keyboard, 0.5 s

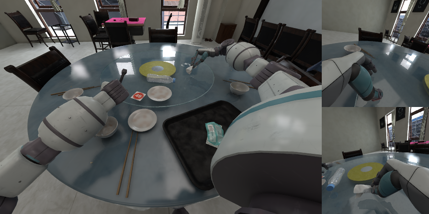R 256 383 844, -60 73 -34, -67 -22 71, 0, tips 21 48 154, 30 63 155, 6 61 154. L -261 417 556, 15 70 70, 97 4 -24, 62, tips 21 -17 154, 30 -99 155, 6 -99 154. Camera 479, 0 71 70, 100 0 0

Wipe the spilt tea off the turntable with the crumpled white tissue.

R> d1 r5 w1 thumb -1 -5 2 index 1 4 1 middle 0 2 1 L> middle 0 0 1
